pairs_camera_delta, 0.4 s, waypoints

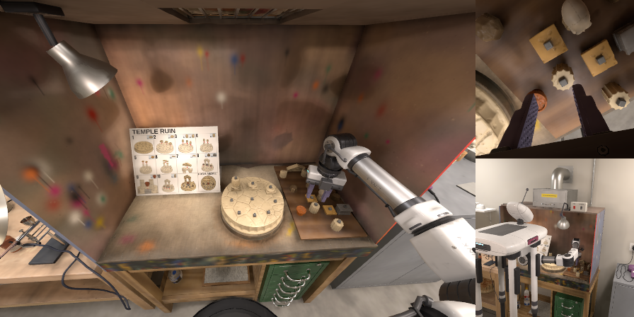R 293 141 593, -1 81 59, 94 21 -26, 42. Base. Head -2 36. Camera 1433, 0 -80 -59

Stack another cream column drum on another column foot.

position x=+11 y=+7 z=+1 rotation rx=+0.0 ry=-1.3 rz=-1.6
